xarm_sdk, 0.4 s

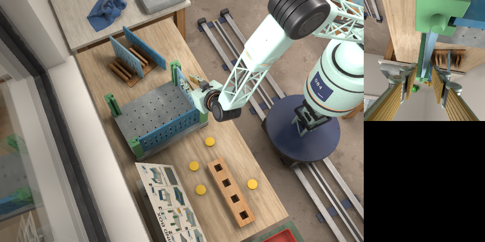R 729 -256 236, 7 -82 -57, 100 9 0, 34. Camera 1060 443 1545, -15 -37 -92, -90 43 -3
arm.set_servo_cartesian([729.5, -256.2, 236.3, 180.0, 55.1, 95.1])
arm.set_gripper_position(166)

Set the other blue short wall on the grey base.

arm.set_servo_cartesian([755.2, -336.5, 279.1, 180.1, 54.8, 98.5])
